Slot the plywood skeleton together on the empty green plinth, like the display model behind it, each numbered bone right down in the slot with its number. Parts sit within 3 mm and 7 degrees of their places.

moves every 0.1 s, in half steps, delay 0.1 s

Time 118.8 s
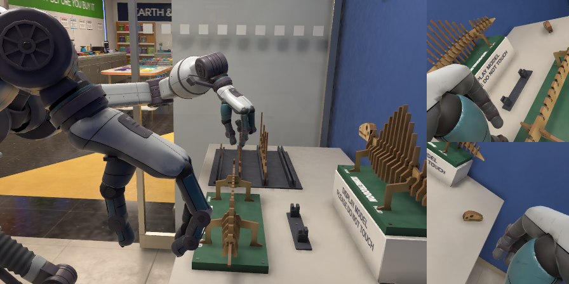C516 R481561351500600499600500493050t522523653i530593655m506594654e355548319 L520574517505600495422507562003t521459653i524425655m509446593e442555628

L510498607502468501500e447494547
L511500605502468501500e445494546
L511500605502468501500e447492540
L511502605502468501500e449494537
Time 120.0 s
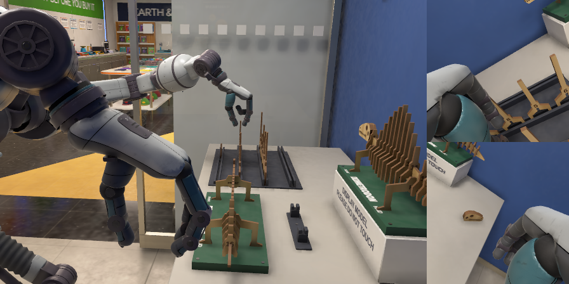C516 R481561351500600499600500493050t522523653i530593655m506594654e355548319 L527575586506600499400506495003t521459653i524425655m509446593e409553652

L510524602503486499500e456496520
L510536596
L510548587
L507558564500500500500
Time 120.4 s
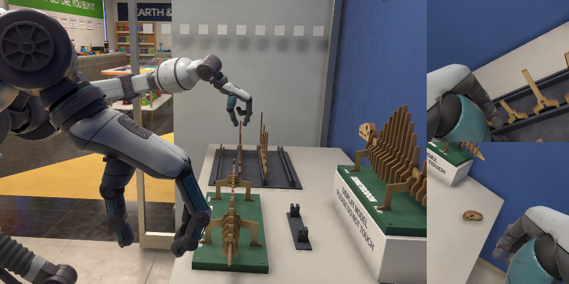C516 R481561351500600499600500493050t522523653i530593655m506594654e355549319 L529580606506600500401506486003t521459653i524425655m509446593e400553656

L502562540
L501554518
L500540504
L500532500
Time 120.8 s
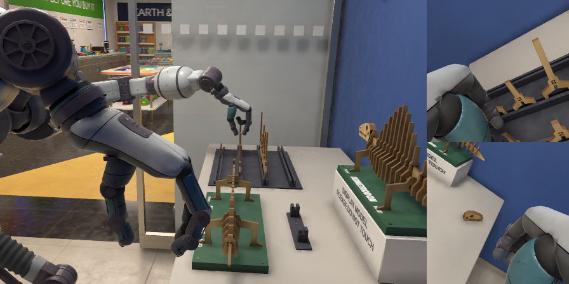C516 R481561351500600499600500493050t522523653i530593655m506594654e355549319 L530593616506600500401506486003t521459653i524425655m509446593e396556657

L500526500
L500518500
hold
hold
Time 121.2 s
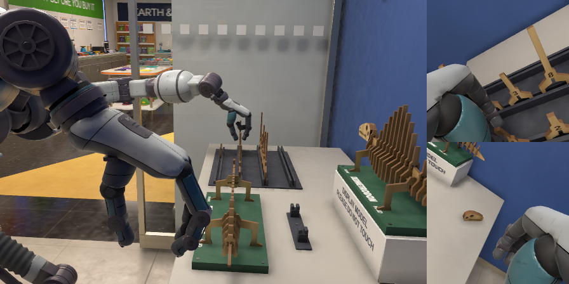C516 R481561351500600499600500493050t522523653i530593655m506594654e355549319 L530598616506600500401506486003t521459653i524425655m509446593e395557657

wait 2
Lt500499500i500501500
L501500498t500496500i500504500
hold
Lt500496500i500505500
Lt500496500i500505500
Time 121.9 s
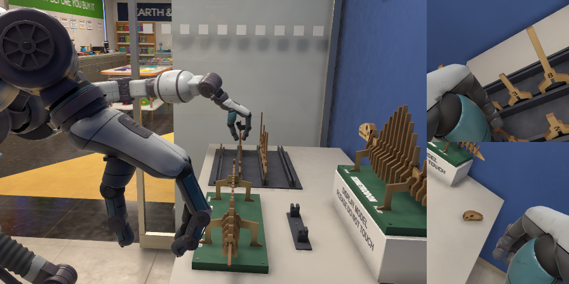C516 R481561351500600499600500493050t522523653i530593655m506594654e355549319 L530598615506600500401506486000t521456653i524428655m509446593e395557657

Li500505500
Lt500501500i500502500
Lt501497499i501504498m500500499
Lt501493498i501507497m500501496
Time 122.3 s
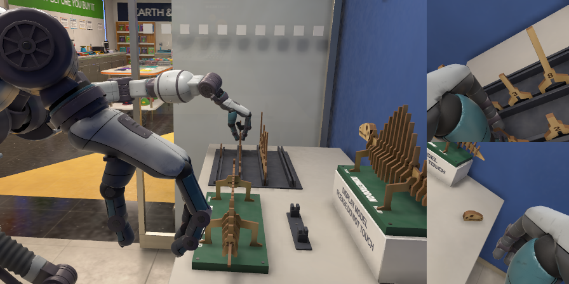C516 R481561351500600499600500493050t522523653i530593655m506594654e355549319 L530598615506600500401506486000t521455653i524431656m509446593e395557657

Lt501491497
Li501507498m500500496
L500498500m500500496
L500496500t501493498m500500496
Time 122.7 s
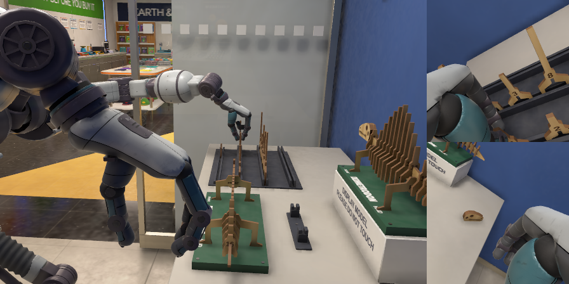C516 R481561351500600499600500493050t522523653i530593655m506594654e355549319 L530598615506600500401506486000t521453653i525432655m509446589e395557657

L500490500m500500496
L500482500
L500474500m500500496
L498466499
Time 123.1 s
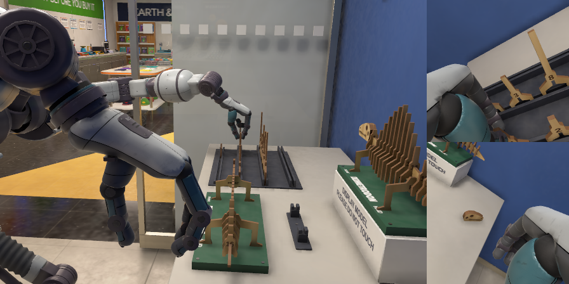C516 R481561351500600499600500493050t522523653i530593655m506594654e355549319 L530596615506600500401506486000t521454653i525432655m509446584e395556657

L499448497500502500500m500500496
L500430496500504500500e511484496
L499412487500512500500e515476496
L498400475500520500500m500498498
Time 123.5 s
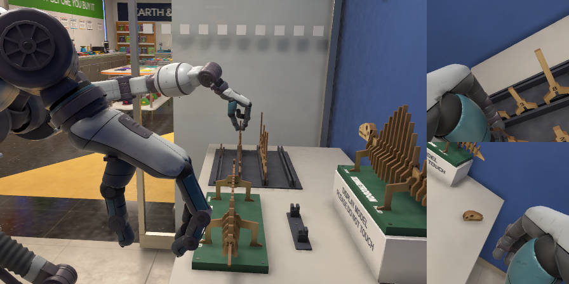C516 R481561351500600499600500493050t522523653i530593655m506594654e355548319 L530585615507600500401507487000t521454653i525432655m509446580e396555657

L495400456500526500500
L494408439500530500500
L492428422499532502500
L492442409499532502500
